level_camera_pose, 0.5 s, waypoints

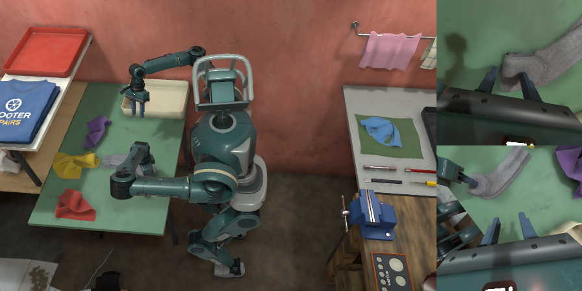R -400 1303 1209, -10 91 -40, -84 14 53, 40. L -351 1444 968, -5 99 10, -43 -12 90, 49. Base. Camera 2274, -1 79 61, 100 1 0
R400826552490591460416514553040 L412861492495599510457488590049 B500500500

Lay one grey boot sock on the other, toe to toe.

L412865493494599512457487589042
